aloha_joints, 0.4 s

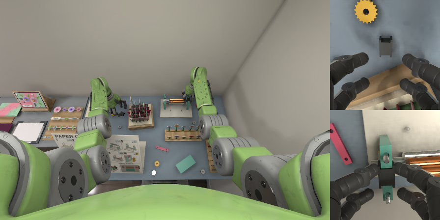R joints -2 28 8 53 150 103 62, 614 -166 100, 7 4 -100, 3 100 4, 15, tips 18 -14 147, 18 18 148, -18 24 146, -18 -23 146. L joints 18 18 31 29 156 105 -77, 534 304 69, -8 -18 -98, 90 -43 0, 41, tips 18 29 147, 18 -29 147, -18 -29 147, -18 28 147. Torso joints 847. Base. Head 0 62. Camera 99 1 895, 47 0 -88, 0 -100 0
[0.312, 0.314, 0.550, 0.513, 2.717, 1.828, -1.351, 0.33, 0.018, 0.029, 0.147, 0.018, -0.029, 0.147, -0.018, -0.029, 0.147, -0.018, 0.028, 0.147, -0.040, 0.494, 0.136, 0.932, 2.621, 1.793, 1.085, 0.12, 0.018, -0.014, 0.147, 0.018, 0.018, 0.148, -0.018, 0.024, 0.146, -0.018, -0.023, 0.146, 0.847, 0.000, 0.000, 0.000, 0.000, 1.081]

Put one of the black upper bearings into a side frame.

[0.312, 0.313, 0.550, 0.513, 2.717, 1.829, -1.351, 0.33, 0.018, 0.029, 0.147, 0.018, -0.028, 0.147, -0.018, -0.028, 0.147, -0.018, 0.028, 0.147, -0.042, 0.491, 0.133, 0.933, 2.626, 1.776, 1.092, 0.00, 0.018, -0.001, 0.142, 0.018, -0.001, 0.141, -0.018, 0.024, 0.146, -0.018, -0.023, 0.146, 0.847, 0.000, 0.000, 0.000, 0.000, 1.081]
